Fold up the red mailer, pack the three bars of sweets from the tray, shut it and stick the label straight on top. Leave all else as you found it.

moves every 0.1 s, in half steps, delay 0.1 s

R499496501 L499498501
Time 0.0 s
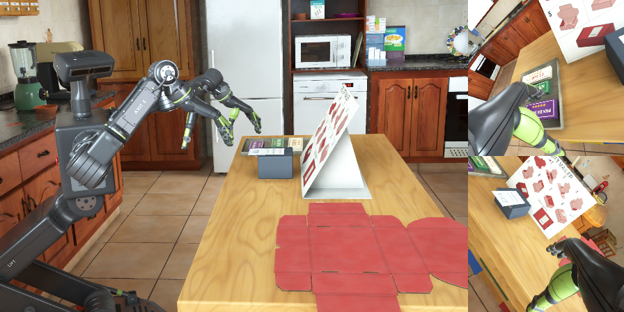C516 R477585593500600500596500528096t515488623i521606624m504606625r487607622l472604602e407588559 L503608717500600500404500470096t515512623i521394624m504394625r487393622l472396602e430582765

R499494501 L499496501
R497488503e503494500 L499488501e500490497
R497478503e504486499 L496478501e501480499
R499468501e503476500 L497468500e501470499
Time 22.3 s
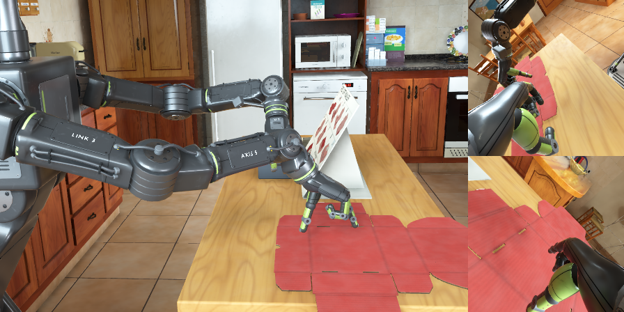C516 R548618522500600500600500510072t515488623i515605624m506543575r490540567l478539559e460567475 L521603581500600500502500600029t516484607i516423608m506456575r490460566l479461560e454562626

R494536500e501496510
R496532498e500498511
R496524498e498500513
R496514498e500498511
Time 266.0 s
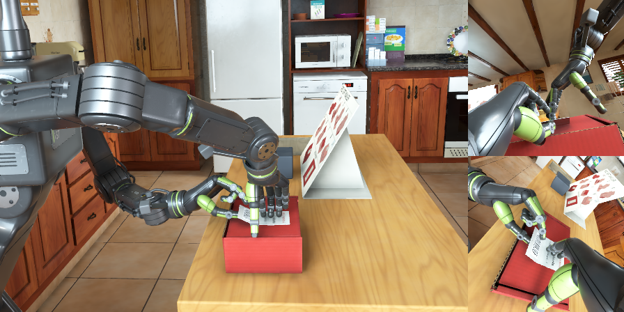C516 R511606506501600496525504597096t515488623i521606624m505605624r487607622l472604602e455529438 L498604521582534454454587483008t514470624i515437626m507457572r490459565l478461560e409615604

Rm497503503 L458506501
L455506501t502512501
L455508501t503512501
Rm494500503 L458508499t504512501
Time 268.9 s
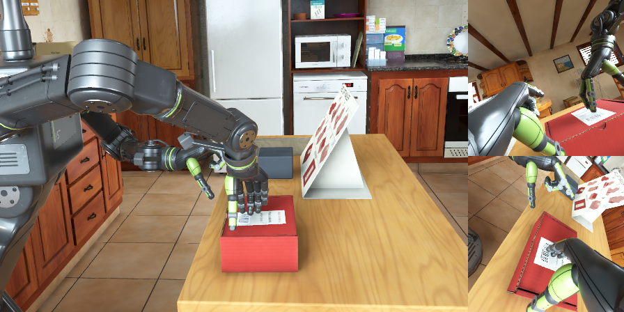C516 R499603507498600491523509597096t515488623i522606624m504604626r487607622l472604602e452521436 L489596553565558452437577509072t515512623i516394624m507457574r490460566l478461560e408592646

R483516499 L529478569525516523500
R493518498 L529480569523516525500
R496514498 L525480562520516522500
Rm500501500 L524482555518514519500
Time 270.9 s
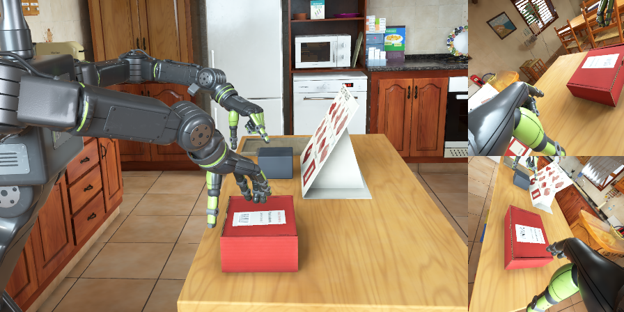C516 R497588478507599511564487576096t515488623i522606624m504606625r487607622l472604602e421524409 L506588593515596476425527560072t515512623i516394624m507457574r490460566l478461560e419540662

R504492425513534493500
R504492436511528495500
R502492455509520495500
R501496472506514497500
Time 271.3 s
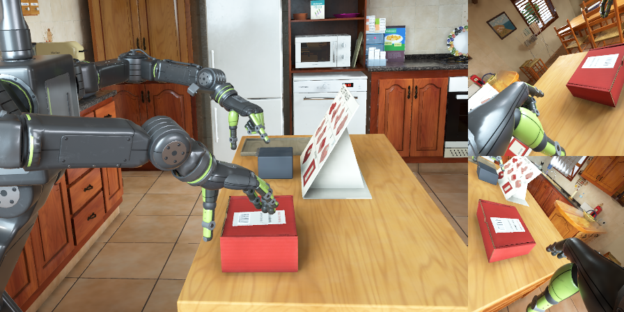C516 R498586462515597519579477556096t515488623i522606624m504606625r487607622l472604602e407534402 L506587593515596476425527560072t515512623i516394624m507457574r490460566l478461560e419540662

R499498487
R499498496500502500500
hold
hold
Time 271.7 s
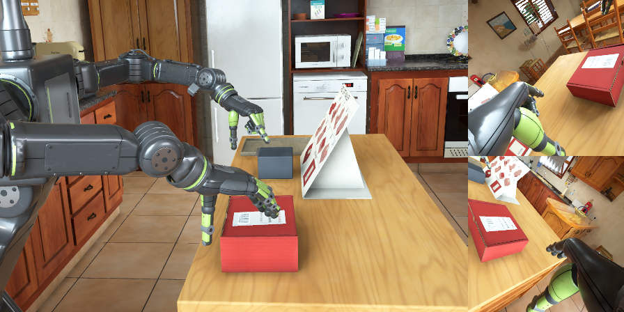C516 R499586457517596521583474550096t515488623i522606624m504606625r487607622l472604602e404536401 L506588593515596476424526560072t515512623i516394624m507457574r490460566l478461560e419540662

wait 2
L497496500
R497498503 L493496501
L492496500
hold
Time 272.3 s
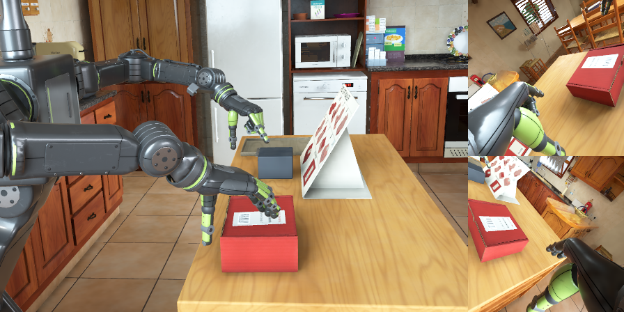C516 R498586458517596521583474550096t515488623i522606624m504606625r487607622l472604602e404536401 L505587593515596476424526560072t515512623i516394624m507457574r490460566l478461560e419540662

R499496501
hold
hold
hold
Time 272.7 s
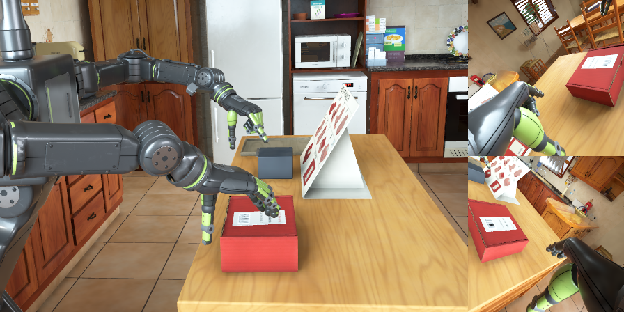C516 R499586458517596521583474550096t515488623i522606624m504606625r487607622l472604602e404536401 L505587593515596476424527560072t515512623i516394624m507457574r490460566l478461560e418540662

hold
hold
hold
hold
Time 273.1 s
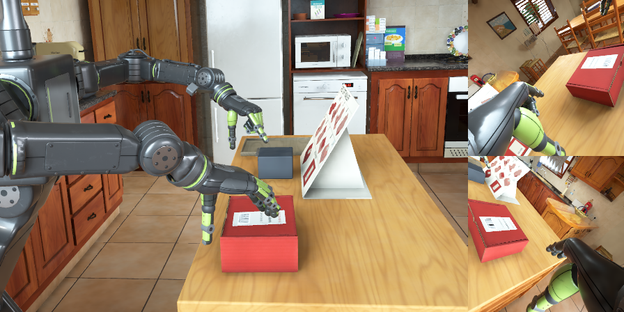C516 R499586458517596521583474550096t515488623i522606624m504606625r487607622l472604602e404536401 L505587593515596476424527560072t515512623i516394624m507457574r490460566l478461560e418540662

done
